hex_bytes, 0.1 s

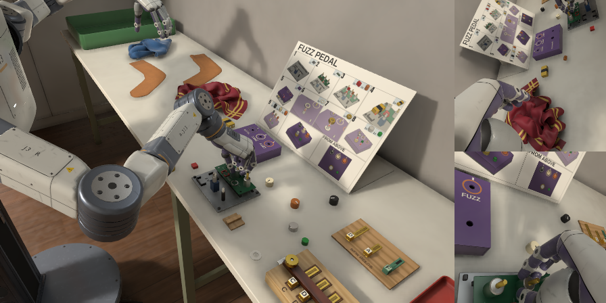R 35 578 700, 1 100 0, 100 -1 -2, 9, tips 15 35 124, 24 57 125, 6 60 125, -11 43 56, -22 42 51. L -258 364 1170, 0 100 0, -86 0 51, 96, tips 15 12 123, 21 -106 124, 4 -106 125, -13 -107 122, -28 -104 102. Base. Camera 627, 1 60 80, 100 -1 0

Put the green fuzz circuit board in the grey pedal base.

800804816800800800FFF800800800800800800800800800800800800800800800800800800800800800000800800800800800800800800800800800800800800800800800800
